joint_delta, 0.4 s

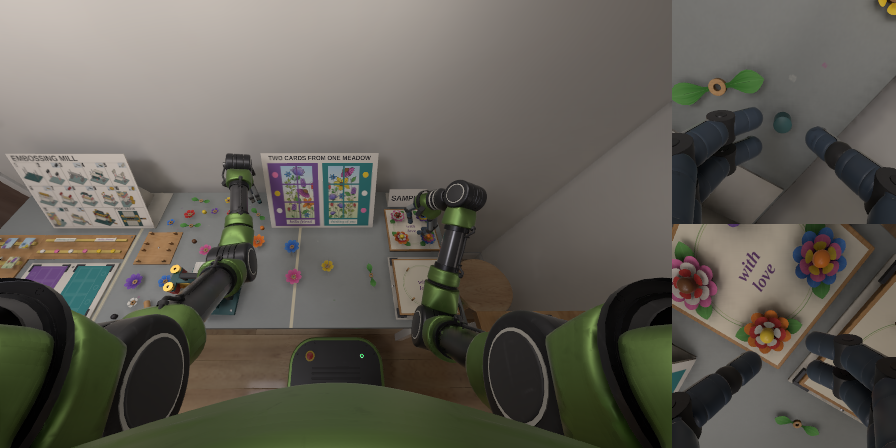R joints 16 10 116 33 -99 137, 526 -284 132, 0 0 -100, -76 -65 0, 31, tips 0 -25 145, 12 24 147, -12 23 146. L joints 10 35 65 -15 -62 -157, 725 354 60, 0 0 -100, 86 51 0, 30, tips 0 24 146, 12 -23 147, -12 -23 146. Torso joints 609. Base. Head 0 57. Camera 104 0 801, 54 0 -84, 0 -100 0

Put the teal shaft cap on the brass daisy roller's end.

R500500500500500500500t500500500i500501500m500501500 L489513423482558532499t500500500i500501499m500500500 B500500500
